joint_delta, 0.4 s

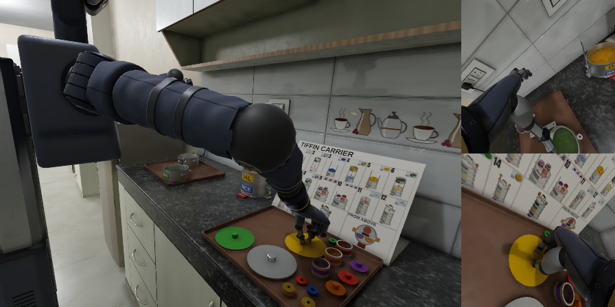R joints 66 67 -98 94 35 -42 75, 547 -409 23, 0 0 -100, 96 -27 0, 4, tips 15 32 124, 16 58 125, 6 44 72, -10 40 63, -21 39 57. L joints 76 57 -59 112 60 -84 47, 567 252 317, 4 0 -100, -100 3 -4, 96, tips 15 36 106, 21 -130 107, 4 -131 108, -12 -131 104, -31 -125 83. Torso joints 797. Base. Camera -26 -742 426, 61 76 -23, 78 -62 4

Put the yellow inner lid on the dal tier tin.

R504503501505505496495496t504531486i506471485m500500496r500500496l501501497 Lt500500500i500500500m500500500r500500500 B500500500
